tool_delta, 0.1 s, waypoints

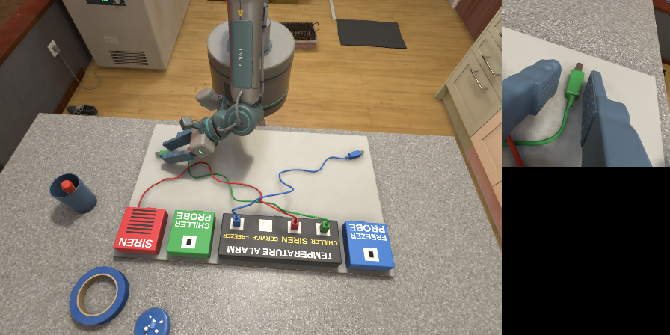R -220 623 459, -85 53 3, 3 -1 100, 27. Base. Camera 1574, 1 85 53, 100 -1 0

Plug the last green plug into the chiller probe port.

R496500511500500500500 B500500500
